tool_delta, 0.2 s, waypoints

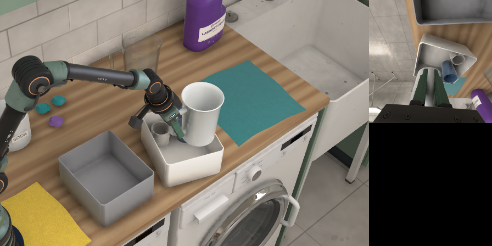R 65 1162 1093, 33 92 22, -56 0 83, 14. Camera 1332, 5 72 69, 100 -7 0

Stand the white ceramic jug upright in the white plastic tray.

R502501504500499500486
